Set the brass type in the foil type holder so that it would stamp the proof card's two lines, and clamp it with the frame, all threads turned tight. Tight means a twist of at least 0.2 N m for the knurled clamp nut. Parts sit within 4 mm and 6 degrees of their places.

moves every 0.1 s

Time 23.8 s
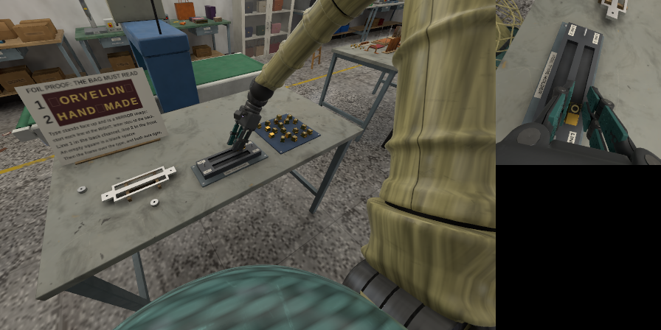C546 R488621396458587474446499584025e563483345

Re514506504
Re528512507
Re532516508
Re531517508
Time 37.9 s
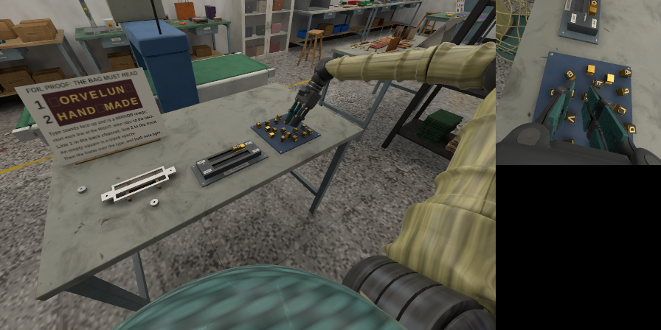C546 R552616432454586479458500591025e635533343

R511509506
R503505502
hold
hold
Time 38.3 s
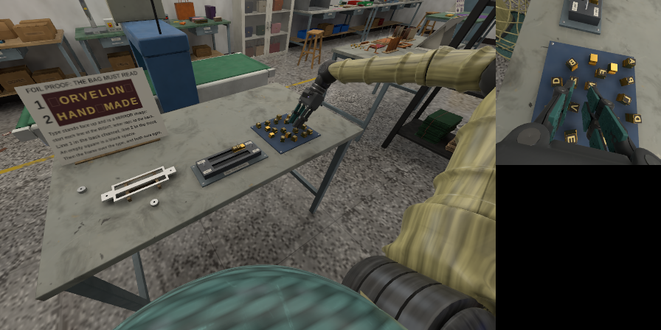C546 R555619434454587479458500591025e635534344

hold
hold
R499502500
R498506500
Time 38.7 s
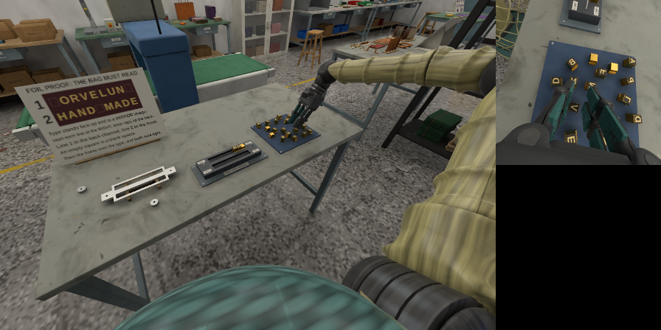C546 R555620434455587479458500591025e635534344

R499510500
R499511500
R500508499
R499505499
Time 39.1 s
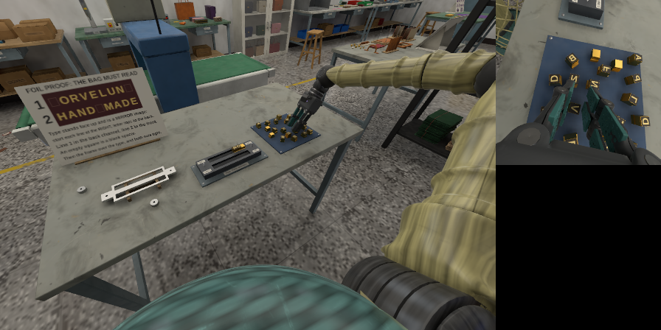C546 R555624434455587479458500591025e635535345

R499502499500501500500
R499500500
hold
R500499500500500500475
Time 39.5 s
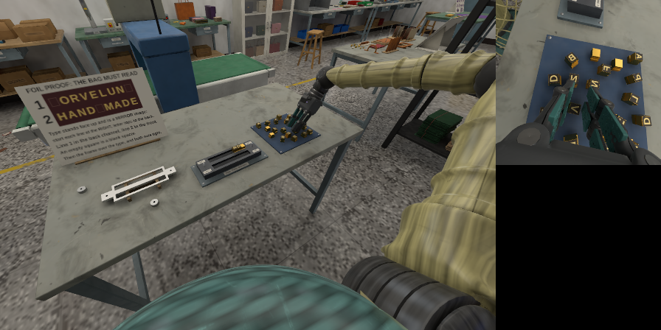C546 R555624434454587479459500591025e635535345

hold
hold
hold
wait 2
R499492499
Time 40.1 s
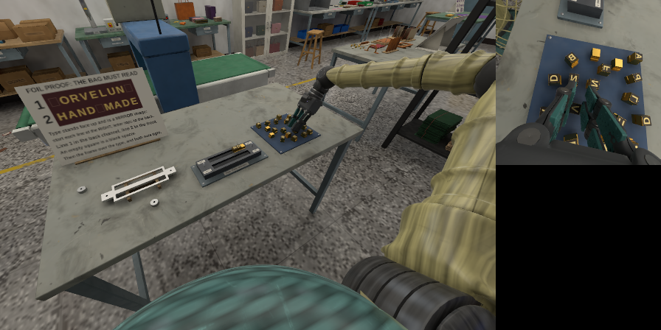C546 R555624434454587479459500591019e635535345

R498484499
R495477497
R490474494500499500500e501492495
R477475487500498500500e499490496
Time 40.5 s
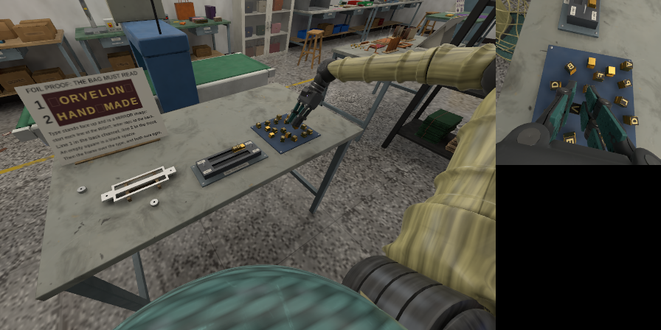C546 R553616433454587479459500591019e635532343

R463479479500498500500e494487499
R451487472500497499500e489485502
R443494467500497500500
R437498464500497501500
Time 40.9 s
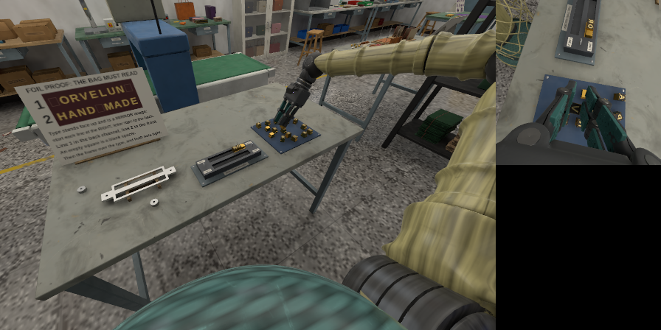C546 R533610422456587478455500589019e631526344

R435499463500496501500
R434499462500496500500
R433499462500496500500
R436500464500497501500e467486515
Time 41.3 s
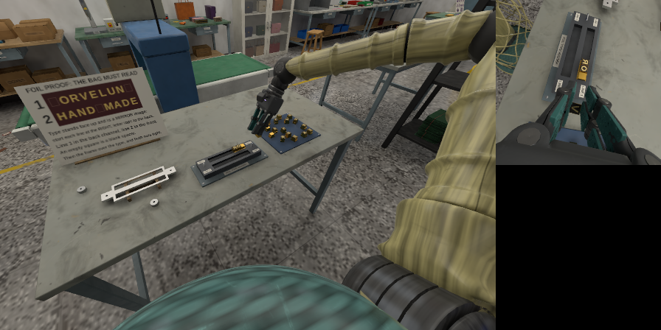C546 R505610405458587475450500586019e618517349

R442502467499497501500
R450504472499497501500
R459505477500498501500
R474506485500499501500
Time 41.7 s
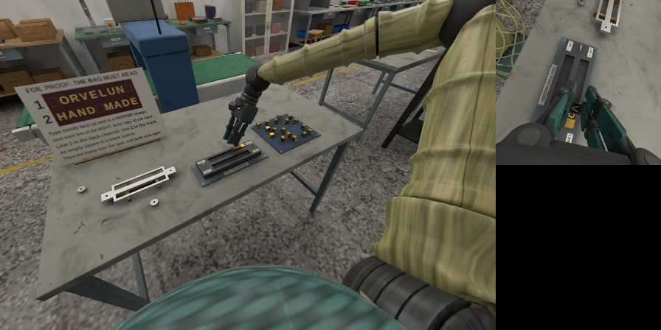C546 R483612393459587473446501584019e604512355

R488505492
R496503498
hold
hold
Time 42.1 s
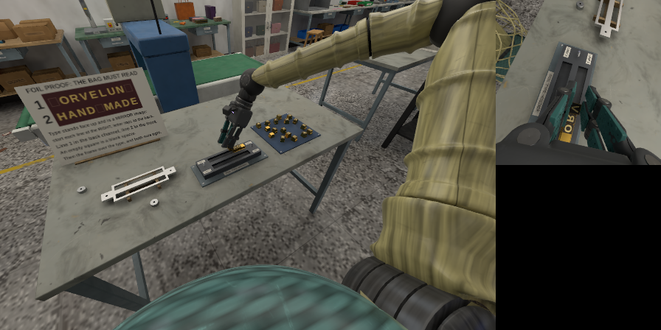C546 R480613391458586473446500584019e601512356

hold
hold
R501502500
R501504500500499500500
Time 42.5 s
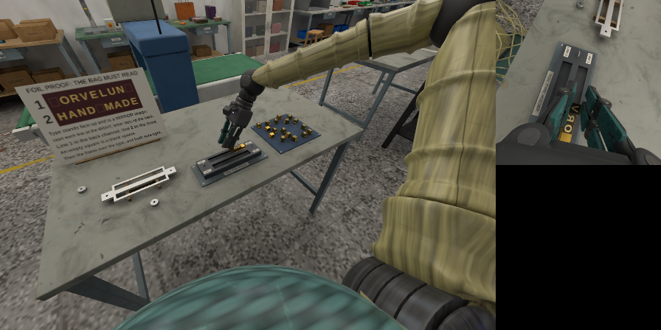C546 R480614391458587473446500584019e601512356

R501505500
R500505500
R500506500
R499506500
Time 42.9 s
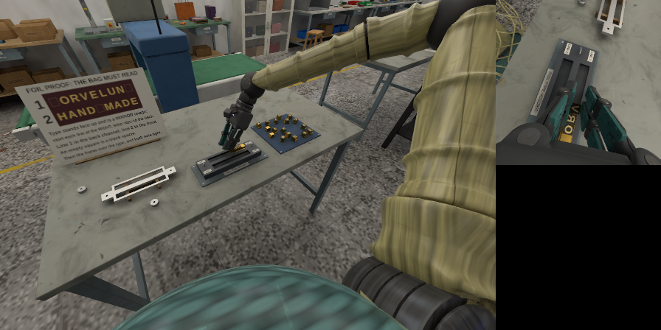C546 R480617391458586472445500584019e601514357

R499505500
R500504500
R500505499
R500505500
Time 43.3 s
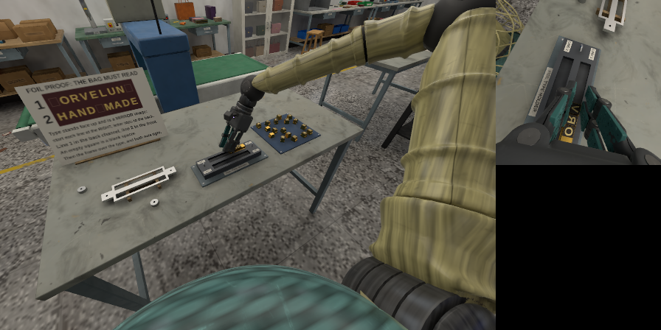C546 R480619391458586472445500584019e601515358

R501504501
R502503501
R501502500
hold
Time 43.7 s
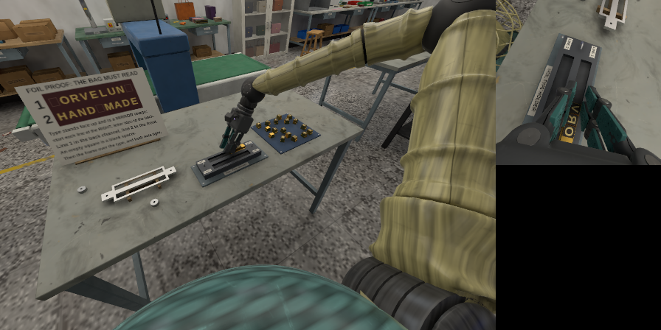C546 R481620391458586472445500584019e601515358

hold
R500501500500500500510
R500501500500500500506
R500500500
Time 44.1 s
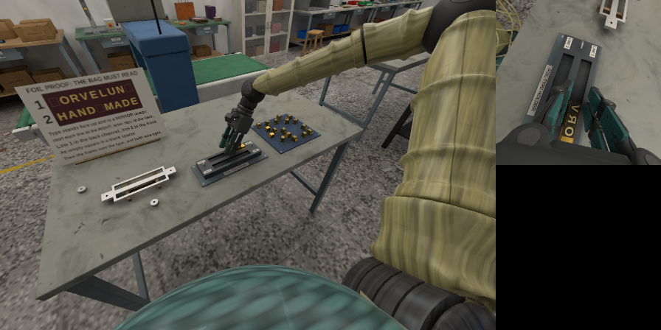C546 R481621391458586472445500584026e601516358

hold
hold
hold
R500496500
R500492500
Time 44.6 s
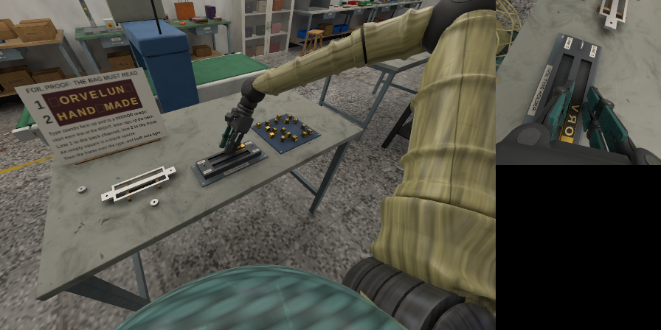C546 R481620391458586472445500584025e601515358

R502488501500503500500
R506487504500507500500
R515487510500515500500
R523490516500524500500
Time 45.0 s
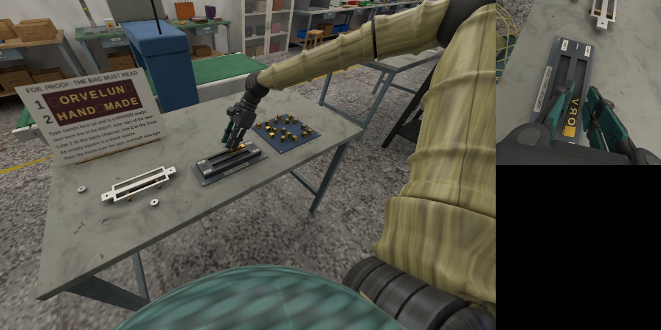C546 R485615394455586478456500590025e605512354

R531493521500531500500
R537497525500537500500
R541499528500541499500
R544500530500544499500
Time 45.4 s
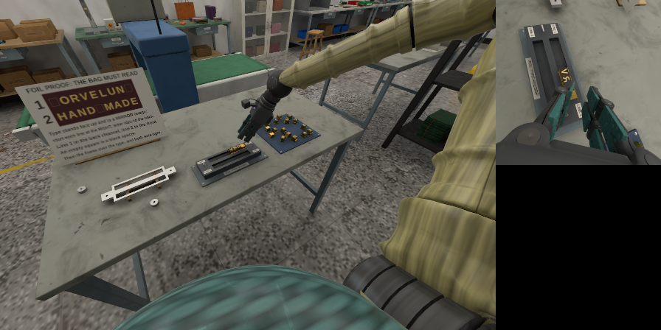C546 R500613404450586503508501600025e611500341

R546500530500545499500
R547499530500545499500
R547499530501544498500
R547499528501543498500
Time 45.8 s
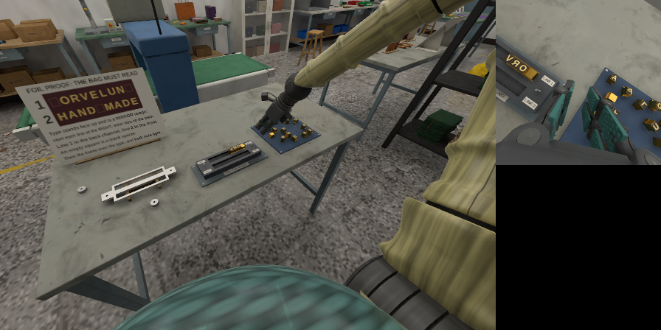C546 R520614418462587533568502574025e594479330

R546499527500543499500
R547499527500543499500
R547500527500542498500
R547501526500544498500
